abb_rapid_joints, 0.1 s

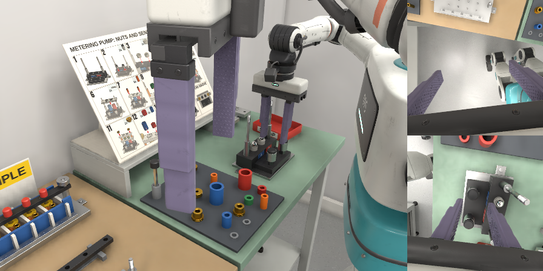R joints 109 67 -97 135 -78 92 -3, 315 -250 103, 1 0 -100, 95 -33 1, 47. L joints 162 55 -121 97 -47 115 -139, 330 319 366, 0 0 -100, 0 -100 0, 128. Torso joints 329. Base. Camera 240 609 549, 27 -84 -47, -95 -31 0
T_ROB_R: MoveAbsJ [109.1,67.0,-97.3,135.0,-77.8,92.1,-3.2], vmax, fine, tool0;
T_ROB_R: g_MoveTo 47.4;
T_ROB_L: MoveAbsJ [162.0,54.5,-121.5,97.4,-47.5,115.0,-138.9], vmax, fine, tool0;
T_ROB_L: g_MoveTo 128.0;
Set_torso [329.5];
Set_base [0.0,0.0,0.0];

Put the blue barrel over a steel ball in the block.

T_ROB_R: MoveAbsJ [110.0,57.7,-96.4,137.6,-75.0,89.3,8.2], vmax, fine, tool0;
T_ROB_R: g_MoveTo 47.8;
Set_base [0.0,0.1,0.0];
